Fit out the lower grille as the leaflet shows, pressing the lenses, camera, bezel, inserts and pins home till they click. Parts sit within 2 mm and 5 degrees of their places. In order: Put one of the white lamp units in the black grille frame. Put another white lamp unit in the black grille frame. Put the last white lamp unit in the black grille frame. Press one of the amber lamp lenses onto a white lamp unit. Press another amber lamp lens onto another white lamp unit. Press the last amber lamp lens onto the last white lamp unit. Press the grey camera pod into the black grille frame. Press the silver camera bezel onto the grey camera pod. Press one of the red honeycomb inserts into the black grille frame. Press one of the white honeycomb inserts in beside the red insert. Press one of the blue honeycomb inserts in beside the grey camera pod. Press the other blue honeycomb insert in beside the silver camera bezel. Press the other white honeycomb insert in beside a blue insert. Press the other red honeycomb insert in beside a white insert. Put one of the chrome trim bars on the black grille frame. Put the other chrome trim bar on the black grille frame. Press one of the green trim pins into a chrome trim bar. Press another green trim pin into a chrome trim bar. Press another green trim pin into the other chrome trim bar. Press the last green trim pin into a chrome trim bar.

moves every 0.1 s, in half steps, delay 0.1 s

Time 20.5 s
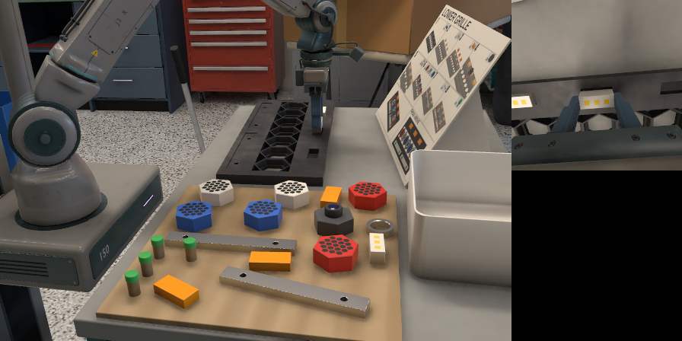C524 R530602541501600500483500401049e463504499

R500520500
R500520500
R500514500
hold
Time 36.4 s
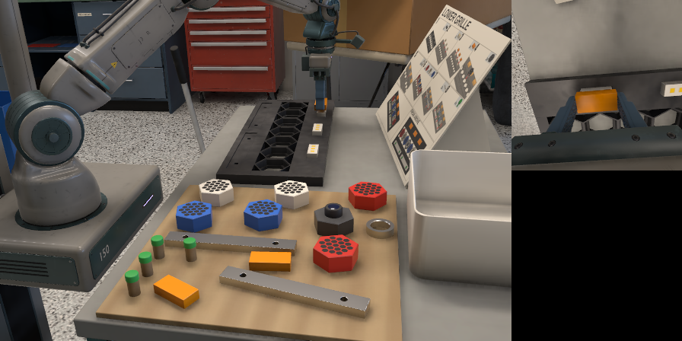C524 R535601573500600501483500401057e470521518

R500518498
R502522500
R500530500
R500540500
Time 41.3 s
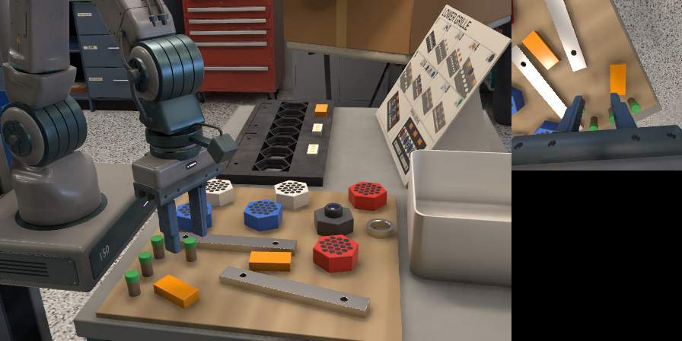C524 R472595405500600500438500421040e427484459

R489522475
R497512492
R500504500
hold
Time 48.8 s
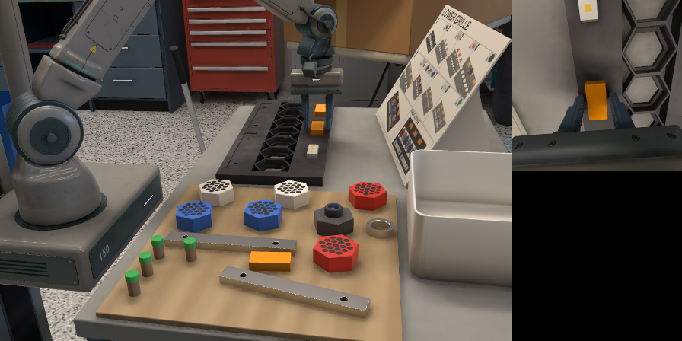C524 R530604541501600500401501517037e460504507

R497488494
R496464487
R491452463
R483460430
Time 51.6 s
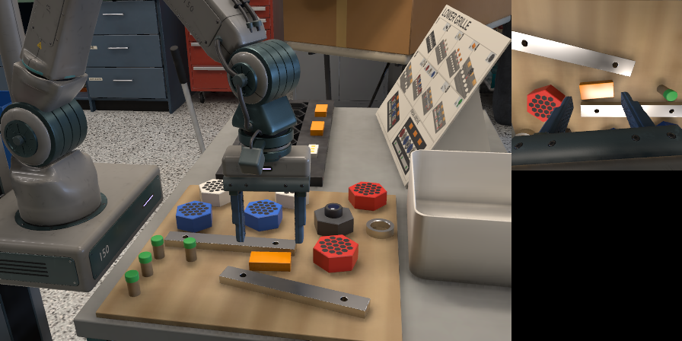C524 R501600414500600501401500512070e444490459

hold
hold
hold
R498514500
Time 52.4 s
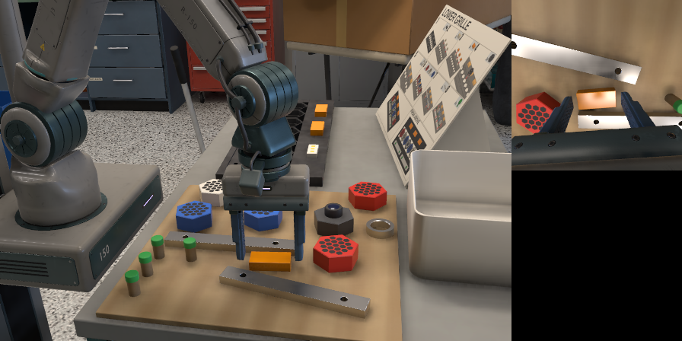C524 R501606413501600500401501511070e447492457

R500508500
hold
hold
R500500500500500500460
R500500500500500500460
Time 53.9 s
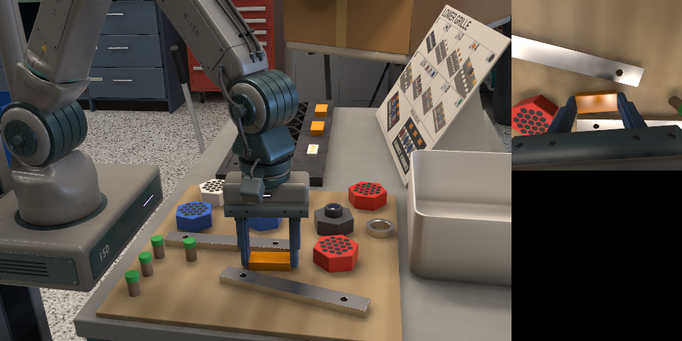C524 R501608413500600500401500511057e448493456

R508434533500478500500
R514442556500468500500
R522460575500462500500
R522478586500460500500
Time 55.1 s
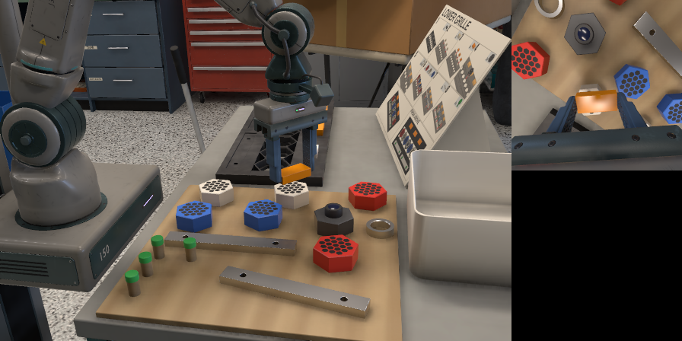C524 R512594458500600500419500442057e439487471

R525500591500462500500
R525500591502462500500
R525502591502462500500
R525500591500462500500
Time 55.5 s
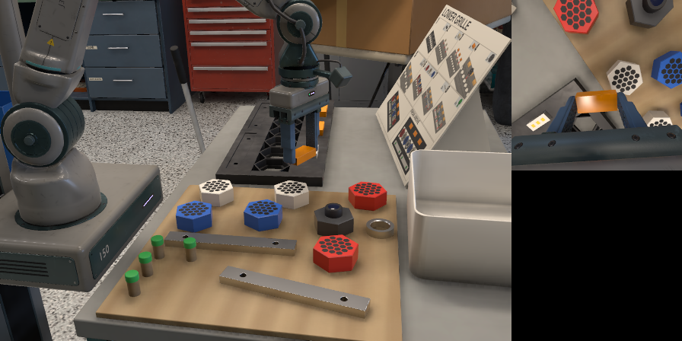C524 R516594477500600500438500421057e442488475

R523500591500462500500
R523502591500462500500
R524510587500462500500
R521518582500464500500
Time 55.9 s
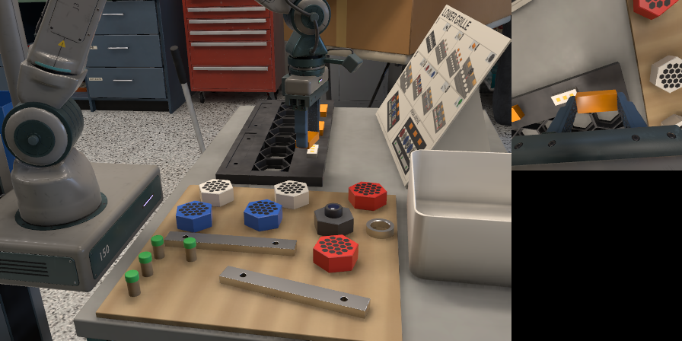C524 R521594497500600500463500407057e447490480

R514528556502474500500
R507532527502484500500
R504522509
R501510504500498500500
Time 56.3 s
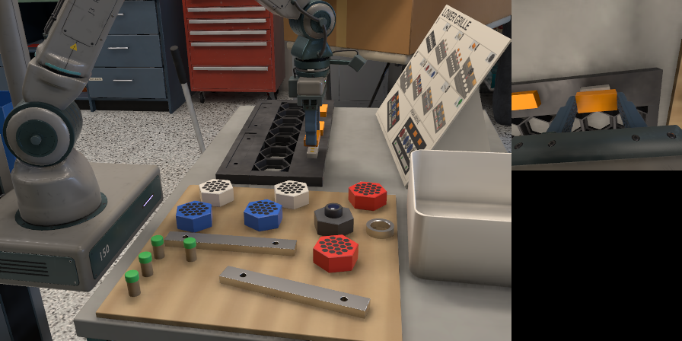C524 R524599509500600500482500402057e454494484

R498500500
hold
hold
hold
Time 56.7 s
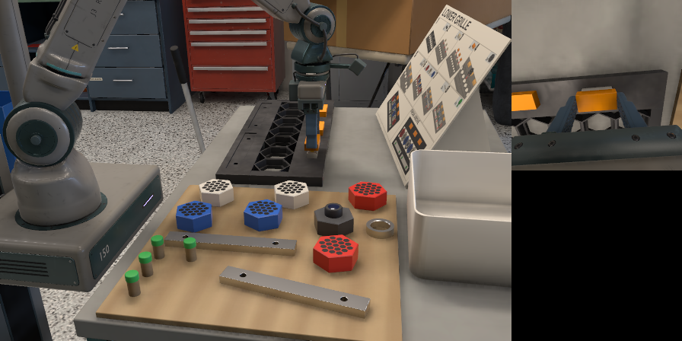C524 R524600509500600500483500401057e454495484

R500502498502500500500
R499506496504500497500
R500512498
R498516500
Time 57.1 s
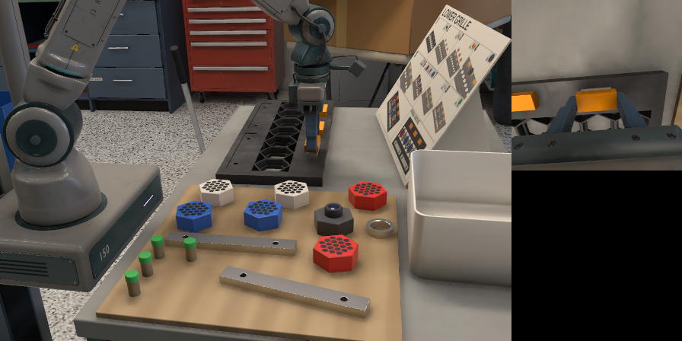C524 R524601509501600502483502401057e454494484

R500520500
R500522498
R500524500
R500532500
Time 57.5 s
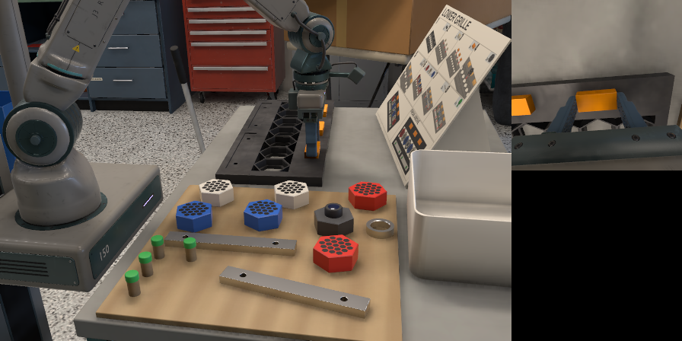C524 R524604509502600502483502401057e456495484

R500534500
R498528498
R498514498
R498498498
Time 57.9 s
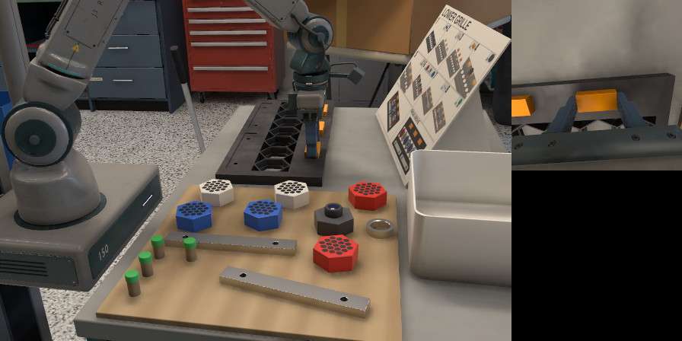C524 R524604509502600501483502401057e456496484

R498494498
hold
hold
R500494500500500502510
hold
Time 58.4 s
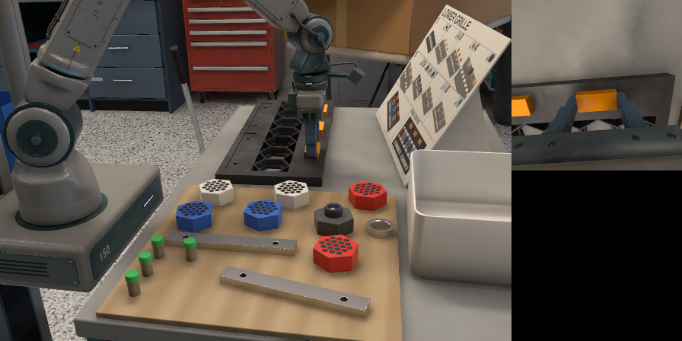C524 R524604509502600501483502401057e455495484

hold
hold
R498496498
R498476490500502500500
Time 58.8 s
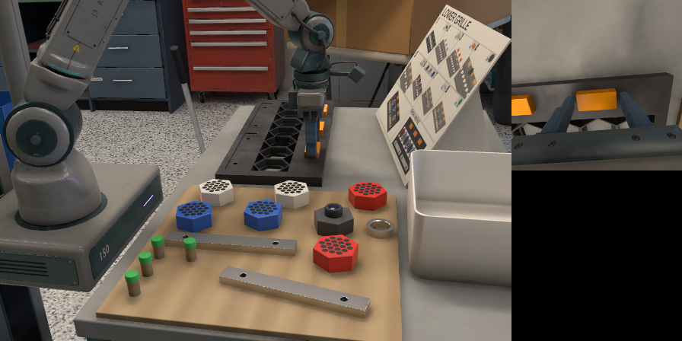C524 R524604509501600501483502402067e455495484

R500458478500504500500
R502456445500508500500
R500468413500510502500
R501482394500512502500
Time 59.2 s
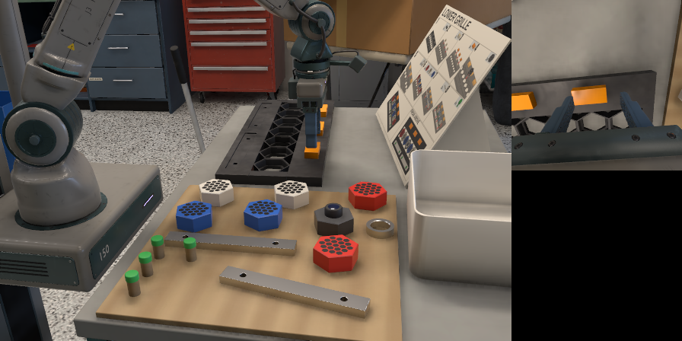C524 R524597504501600501480502402067e452493482

R501490392500512500500
R501496392498512500500
R500496390498512500500
R502498390498512500500
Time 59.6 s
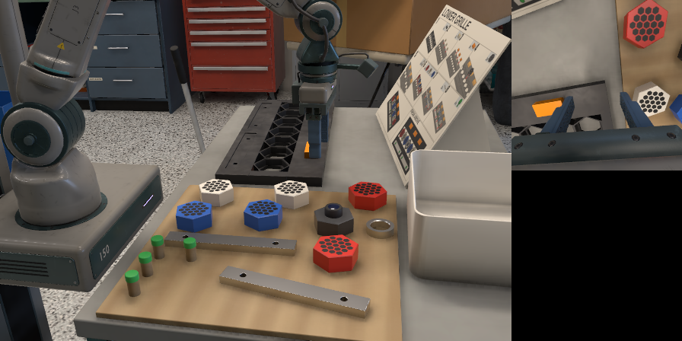C524 R525594481501600501472502404067e449491474

R500496390500512500500
R501496392500512502500
R501498392498512502500
R502502396498510500500e509510460
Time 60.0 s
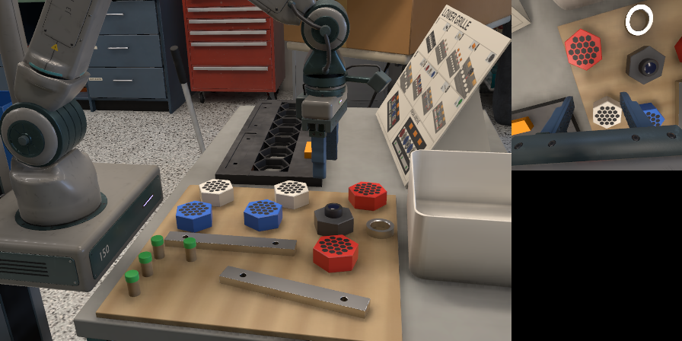C524 R525593458501600501463501407067e449492467

R501506406498510500500
R500516435
R500524465498504500500
R500518488
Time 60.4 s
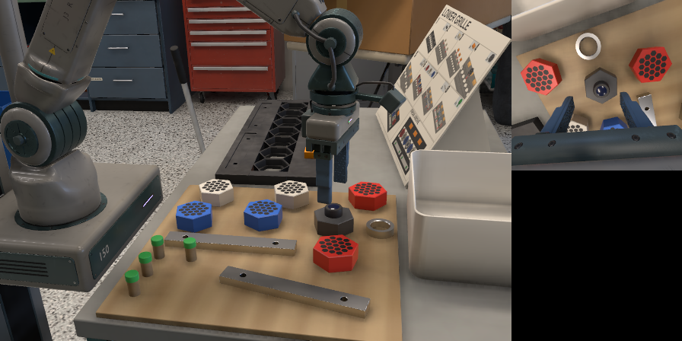C524 R526595439500600500457500410067e452494460

hold
hold
hold
hold
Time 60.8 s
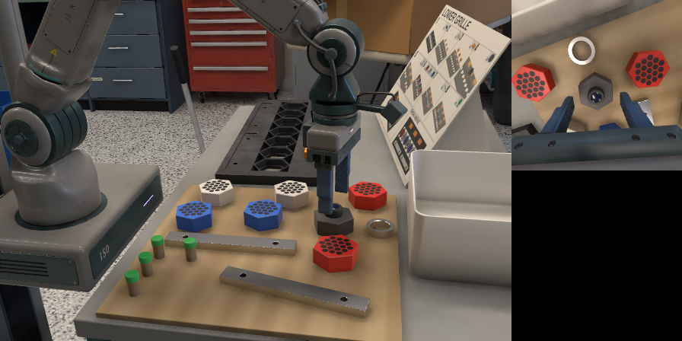C524 R526597438500600500456500410067e453495459

R500516500502500498500
R500530500
R500536500
R500532500
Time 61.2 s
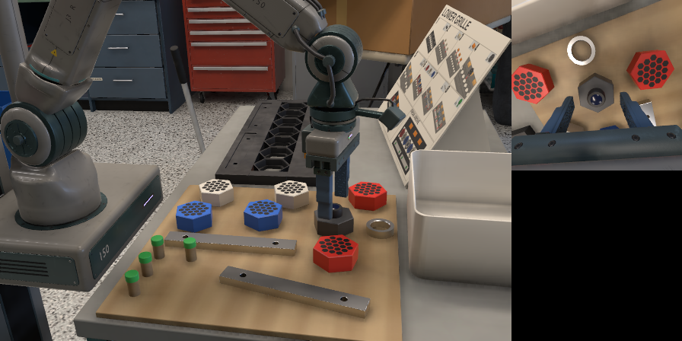C524 R526600438501600500456501410067e454496458

R500522500500500498500
hold
hold
hold
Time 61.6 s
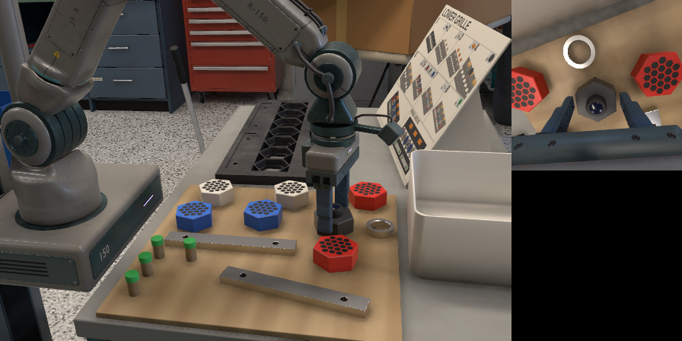C524 R526605438502600500456501410067e455497458

R500500500500500500460
R500500500500500500460
R500502500500500500460
R500502500500500500490
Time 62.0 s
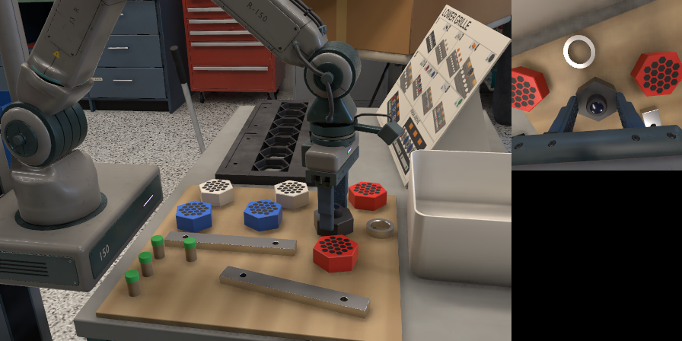C524 R526605438502600500456501410053e455497458

R500500500500500500490
R500500500500500500490
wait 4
R499474506
R497450519500498502500
R493444552500494500500
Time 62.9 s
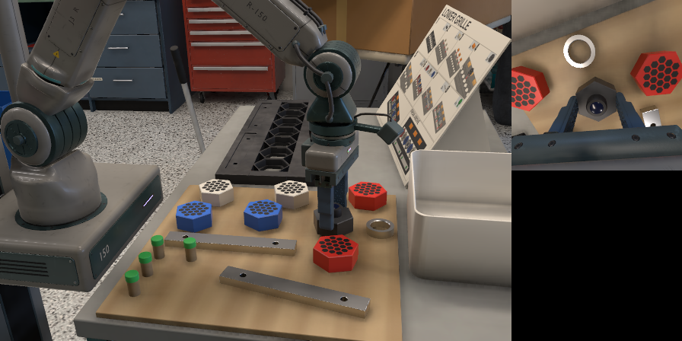C524 R526603438502600501456501410053e454496458

R491458583500492500500
R486474604500492500500
R485488610500492502500
R487498610500492502500
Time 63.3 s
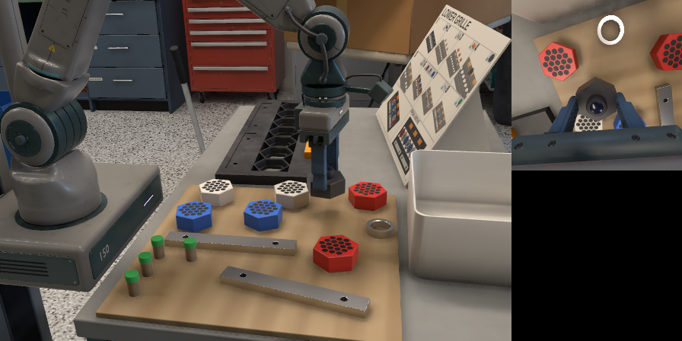C524 R524594453502600500461501408053e448491465

R488500612500492500500
R485500610500492500500
R485500610500492500500
R486500612500492500500
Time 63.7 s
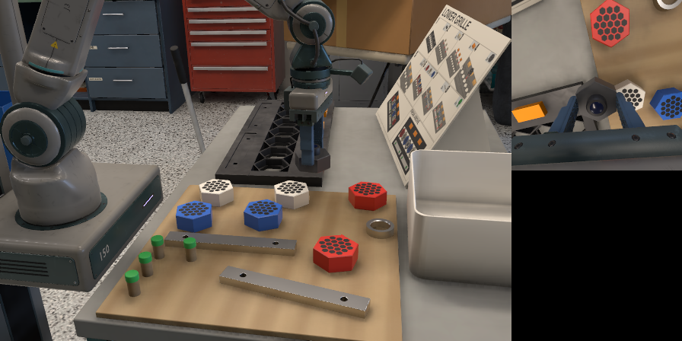C524 R520594477501600500466500406053e445489473

R486498612500492500500
R486498612500492502500
R487500610502492502500
R487500610502492500500
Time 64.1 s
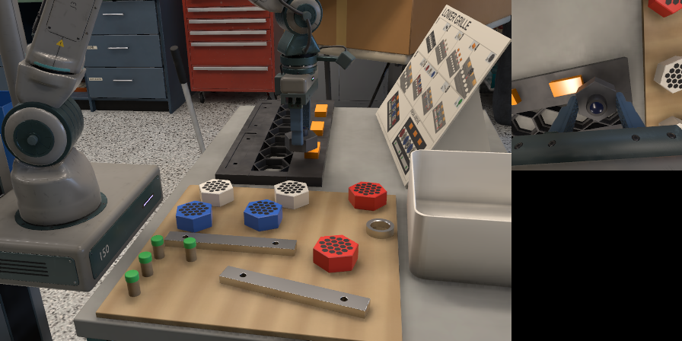C524 R517594500501600500472500404053e445489480

R485500610500492500500
R486500612500492500500
R486502612500492500500
R487506606500492500500
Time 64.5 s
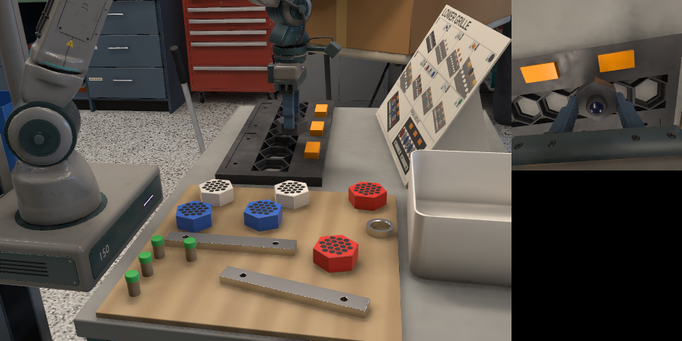C524 R514594524500600500477500403053e447491488

R489514596500492500500
R491524565
R496530533502498500500
R500520510502498500500
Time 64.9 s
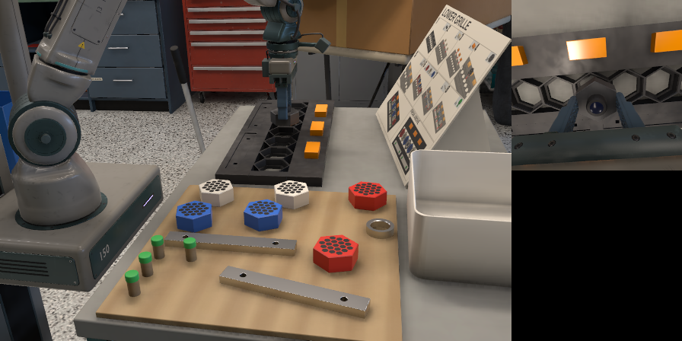C524 R511597543500600499482499402053e451495497

R500508502
hold
hold
hold
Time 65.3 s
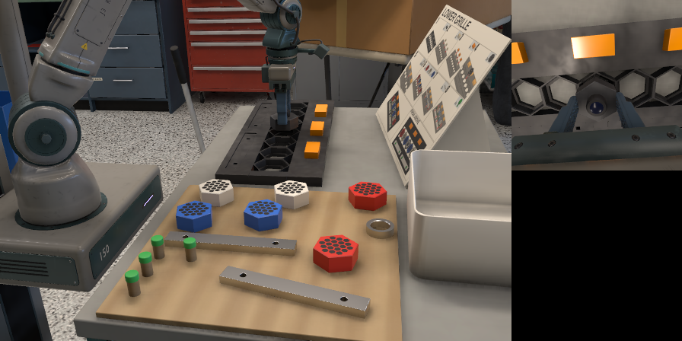C524 R511600545500600500483500401053e452496498

hold
R498504498
R497510496502500498500
R498518498
R500522498502500498500
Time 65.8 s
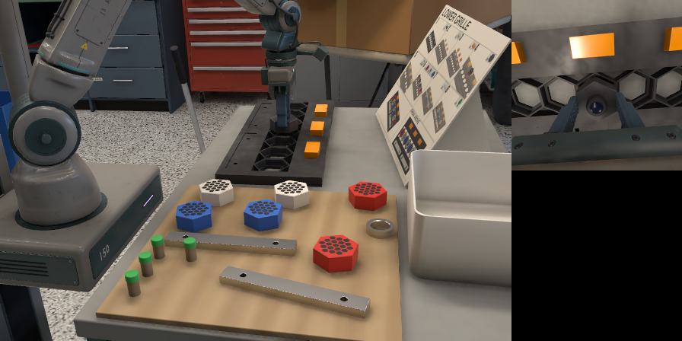C524 R511601544501600501483501401053e452496497

R500526500
R500526500
R500528500
R500534500
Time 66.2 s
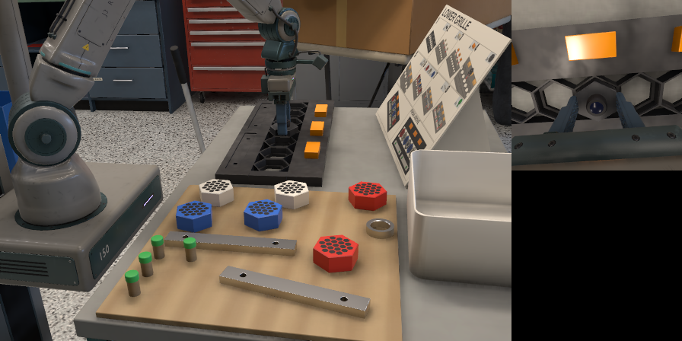C524 R511605544502600501483501401053e454497498

R500536500
R500534500
R500516500
R498500500
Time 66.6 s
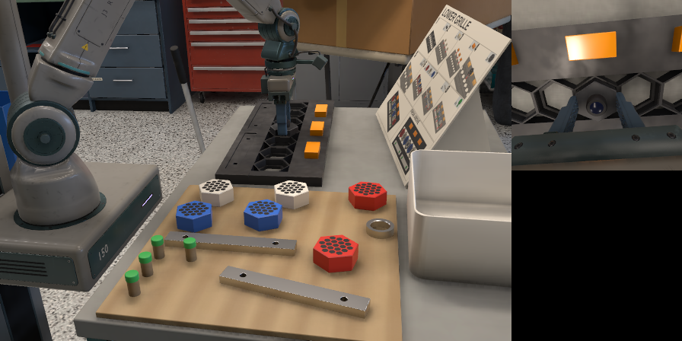C524 R511605544502600501483501401053e454497499

R498496500
hold
hold
R498496500500500502512
hold
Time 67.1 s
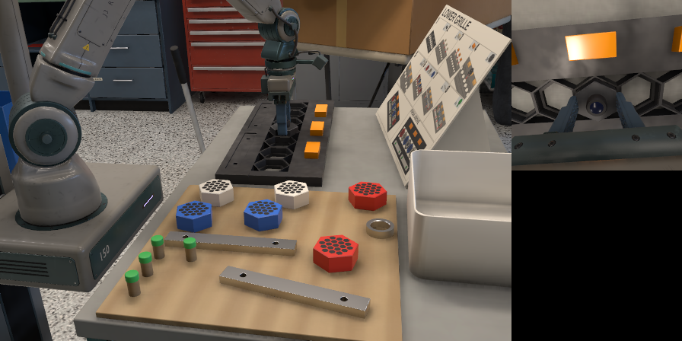C524 R511605544502600501483501401053e454497498

R500498498
hold
R501486496
R503464491
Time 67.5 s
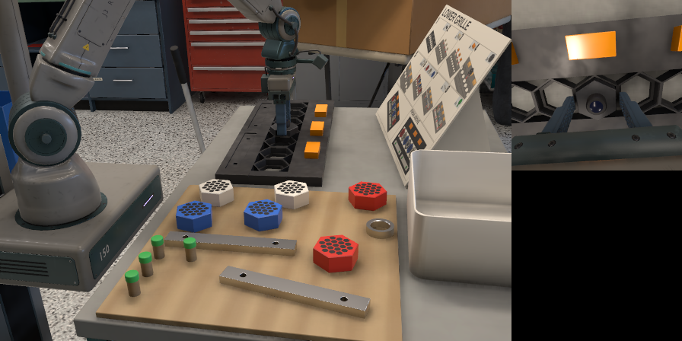C524 R511605544501600501483501401065e454497498

R510454468500502498500
R518460434499502496500
R526476408499502496489
R528488397499500496500
